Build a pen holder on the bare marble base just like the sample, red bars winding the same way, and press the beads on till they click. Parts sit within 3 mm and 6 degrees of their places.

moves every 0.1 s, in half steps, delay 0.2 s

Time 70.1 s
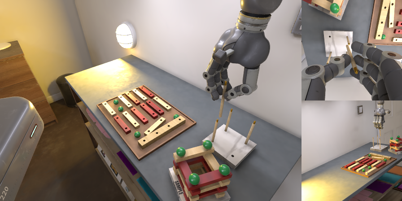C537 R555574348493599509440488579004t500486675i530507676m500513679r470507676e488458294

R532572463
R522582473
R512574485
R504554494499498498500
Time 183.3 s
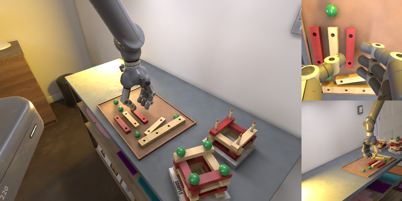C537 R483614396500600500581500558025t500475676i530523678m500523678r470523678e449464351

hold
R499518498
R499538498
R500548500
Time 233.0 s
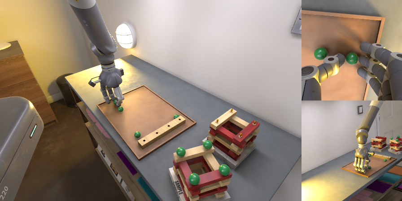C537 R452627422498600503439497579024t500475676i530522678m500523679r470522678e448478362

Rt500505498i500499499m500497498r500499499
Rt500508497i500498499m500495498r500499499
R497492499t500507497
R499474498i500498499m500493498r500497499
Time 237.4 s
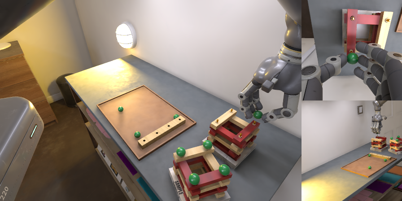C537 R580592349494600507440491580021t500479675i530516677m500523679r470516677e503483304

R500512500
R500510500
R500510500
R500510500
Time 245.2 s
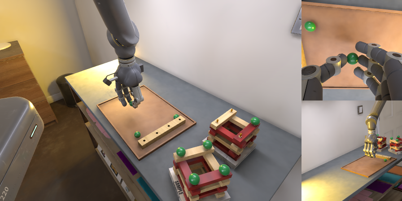C537 R482608393497600504440495579021t500479675i530516677m500523679r470516677e464458336

R591474438
R589474441
R588476442501500502500
R589476439
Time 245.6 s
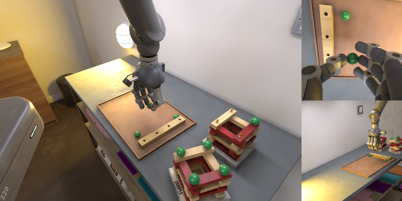C537 R501602380496600505439494579021t500479675i530515677m500523679r470515677e473456323

R591478438
R589478439
R589478441502500499500
R589480441
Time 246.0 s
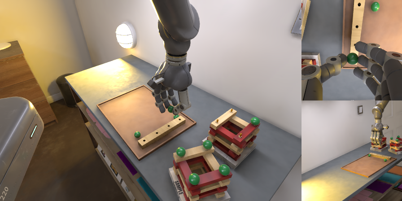C537 R521597366495600505439493579021t500479675i530515677m500523679r470515677e480456312

R589480439501500502500
R589480439e527514469
R591480440
R589482439
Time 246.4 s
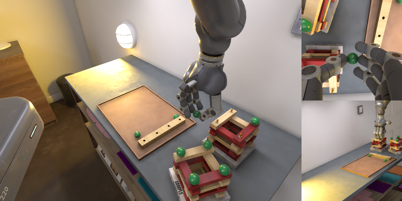C537 R541592353495600507439491579021t500479675i530515677m500523679r470515677e486458303

R589482439502502499500
R577484447
R556488461500500500500
R534494477
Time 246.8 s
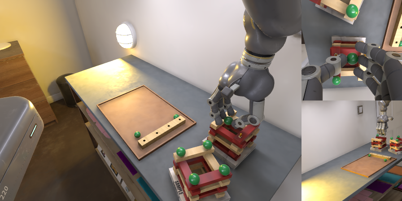C537 R560588340494600508440490579021t500479675i530515677m500523679r470515677e492463296

hold
hold
R500500500
hold
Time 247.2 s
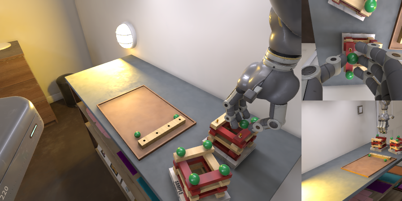C537 R564588337494600507440491579021t500479675i530515677m500523679r470515677e494465295

R500500500
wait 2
R500512500m500490497
R503526501
R503530501
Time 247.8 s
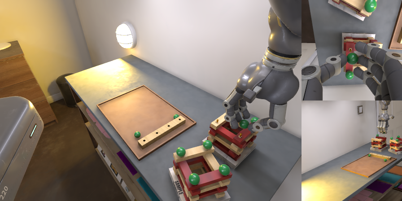C537 R564588337494600507440491579021t500479675i530515677m500523679r470515677e494466295

R500524500
R497518499
R500512500502500499500
R500510500
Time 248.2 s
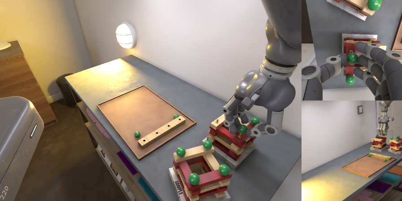C537 R565594337494600507440491579021t500479675i530515677m500523679r470515677e496469295

R500510500
R500510500
R500508500
hold
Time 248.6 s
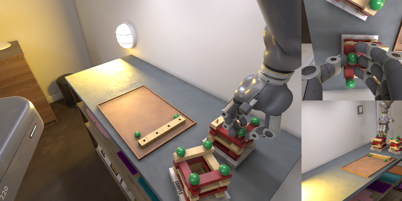C537 R565596337494600508440490579021t500479675i530515677m500523679r470515677e497470295

hold
hold
Rt500503500m500495499
Rt500501500m500499500
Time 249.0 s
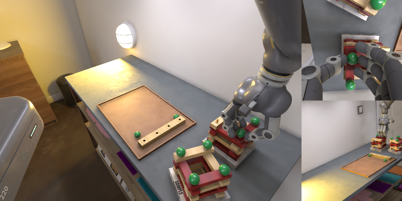C537 R565597337494600508440490579021t500479675i530515677m500523679r470515677e497470295

Rt500499500i500502500m500501500r500502500
Rt500497499i500503500m500503499r500503500
R500502500t500496499i500505500m500504499r500505500
Rt500496500
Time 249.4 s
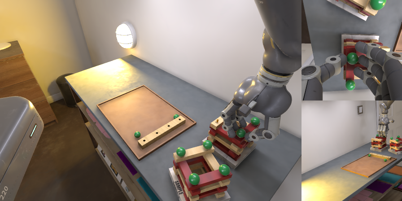C537 R565597337494600508440490579024t500477676i530516677m500524679r470517677e497470295

Rt500498500i500506500m500501500r500505500
Ri500505501m500498500r500504501
R500490500
R500474500t500499501r500502501
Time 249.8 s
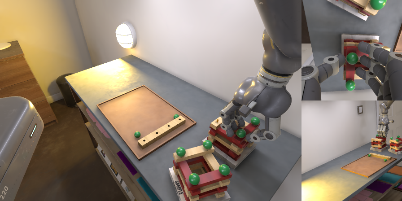C537 R565597337494600508440490579029t500474675i530522677m500527678r470522677e498470295

R492462501500504500500i500501500
R479462505500510500500t500499500
R455476516498518501500r500501500
R427496528497526499500
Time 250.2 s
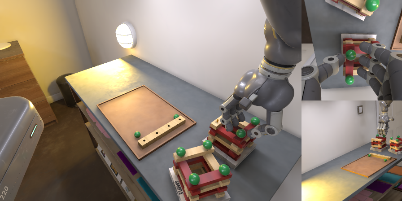C537 R562591338495600508443490581029t500473676i530524678m500525678r470524678e494465295

R408510535497530499500
R402518535497532499500
R402526535498534501500
R402530535498536501500
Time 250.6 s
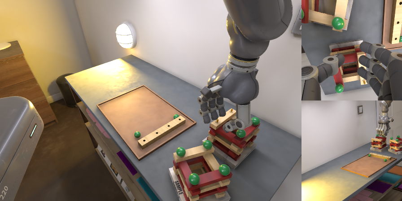C537 R544592344498600507462492592029t500473676i530524678m500525678r470524678e484456300

R404530534498536501500
R404532534498534501500
R404534534498534501500
R404534534498534501500
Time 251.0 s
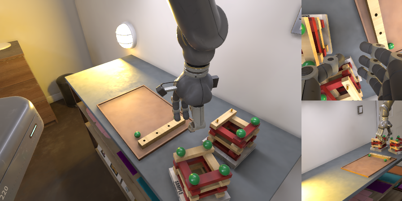C537 R523599352500600507488493599029t500473676i530524678m500525678r470524678e476452309

R404534534498534501500e456498560
R404536534498534501500
R406536533498534501500
R406536533498534501500
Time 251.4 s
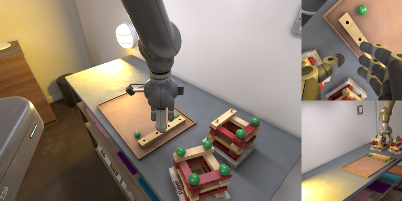C537 R501607360501600505515495599029t500473676i530524678m500525678r470524678e467451322

R419532529498530501500
R440526521498522501500
R464516513500512500500
hold
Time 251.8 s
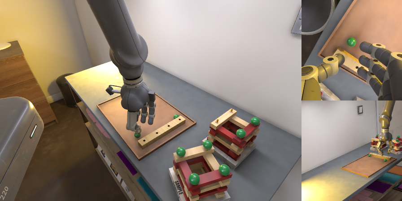C537 R484614366502600503537497593029t500473676i530524678m500525678r470524678e458454334

R498500501
R500500500500500500500
hold
hold
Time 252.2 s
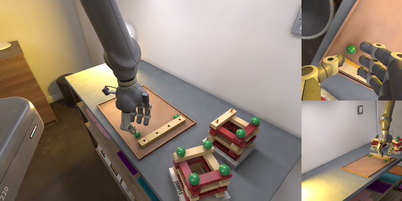C537 R482615366502600503539496592029t500473676i530524678m500525678r470524678e457454336

hold
R500510500
R500524500
R500540500
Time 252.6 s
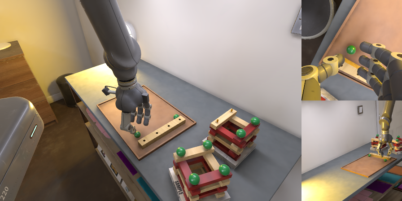C537 R482616367502600503538496592029t500473676i530524678m500525678r470524678e457455336

R500550500
R499542498
R499526498
R500512500
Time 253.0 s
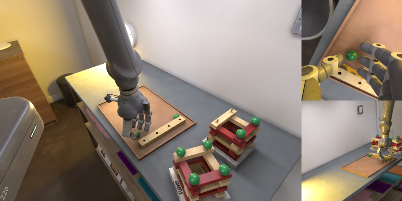C537 R482625367502600503539497592029t500473676i530524678m500525678r470524678e462462341

R500504500
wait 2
Rt500504500i500495500m500494500r500495500
hold
Rt500504500m500494500r500495500
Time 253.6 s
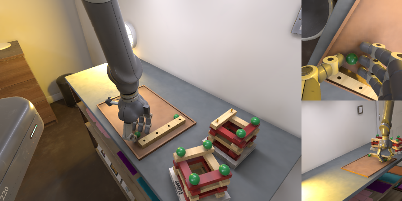C537 R482627366502600503538496592027t500474676i530523678m500524678r470524678e463463342

Rt500501500i500501500m500499499r500499500
Rt500503499i500500499m500498499
Rt500506498i500498499m500496498r500498499
Rt500507497i500497499
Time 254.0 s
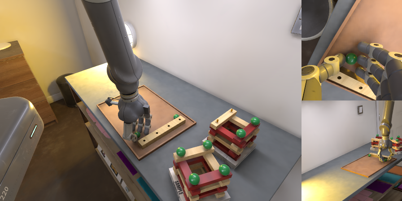C537 R482627366502600503538496592023t500475676i530520678m500521678r470520678e463463342

Rt500506498
R500490500m500494498r500498499
R500474500i500499500m500493498
R506458500i500499500
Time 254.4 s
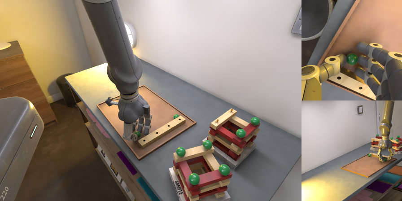C537 R482626367502600503538496592021t500478675i530518677m500522678r470518677e463462342

R518450498
R542446498
R570446499501500502500
R589450498503500501500
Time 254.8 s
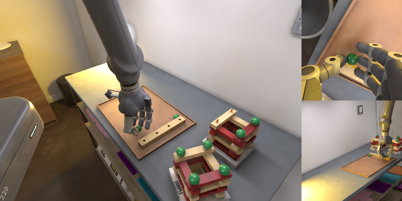C537 R487616366502600504538496592021t500478675i530517677m500522678r470517677e460455335

R597456498
R599460499502500499500
R599464497
R601466496e528510484
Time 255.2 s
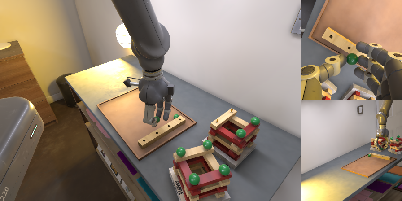C537 R507605366502600505538495592021t500478675i530517677m500522678r470517677e466453326

R603468498501500497500e530512487
R601470498e533516486
R603470498502500499500e536520487
R603470498504500499500
